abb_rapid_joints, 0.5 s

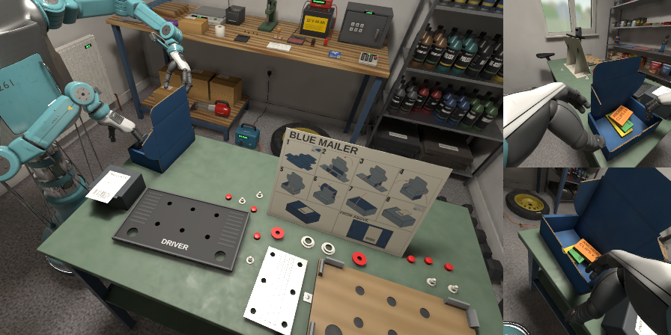R joints 39 0 -63 104 13 -97 55, 376 81 902, -18 4 -98, 95 27 -16, 77, tips 15 -1 124, 21 94 125, 4 88 126. L joints 58 84 -67 104 124 -37 -1, 446 322 1012, -13 -62 -78, -98 18 2, 60, tips 15 -9 124, 21 -85 126, 4 -84 125. Torso joints 351. Base. Camera 1009 -492 1540, -19 68 -70, 95 32 6
T_ROB_R: MoveAbsJ [39.3,0.5,-62.9,103.9,12.7,-96.8,54.9], vmax, fine, tool0;
T_ROB_R: g_MoveTo 76.8;
T_ROB_R: Set_thumb [15.4,-0.7,124.2];
T_ROB_R: Set_index [21.3,94.2,125.5];
T_ROB_R: Set_middle [4.0,88.0,126.1];
T_ROB_L: MoveAbsJ [57.7,83.8,-67.3,103.7,123.6,-37.3,-0.9], vmax, fine, tool0;
T_ROB_L: g_MoveTo 60.5;
T_ROB_L: Set_thumb [15.2,-8.9,124.5];
T_ROB_L: Set_index [21.2,-84.5,125.5];
T_ROB_L: Set_middle [3.9,-84.2,125.2];
Set_torso [351.5];
Set_base [0.0,0.0,0.0];

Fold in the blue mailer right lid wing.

T_ROB_R: MoveAbsJ [42.2,18.7,-53.8,115.8,29.0,-90.0,56.7], vmax, fine, tool0;
T_ROB_R: g_MoveTo 79.6;
T_ROB_R: Set_thumb [15.3,-0.7,124.2];
T_ROB_R: Set_index [21.2,93.9,125.7];
T_ROB_R: Set_middle [3.8,93.2,125.9];
T_ROB_L: MoveAbsJ [57.8,84.8,-72.1,124.3,79.4,-40.0,28.5], vmax, fine, tool0;
T_ROB_L: Set_thumb [14.9,-8.7,124.3];
T_ROB_L: Set_index [21.3,-84.5,125.6];
T_ROB_L: Set_middle [3.9,-84.4,125.3];
Set_base [0.0,0.2,0.0];
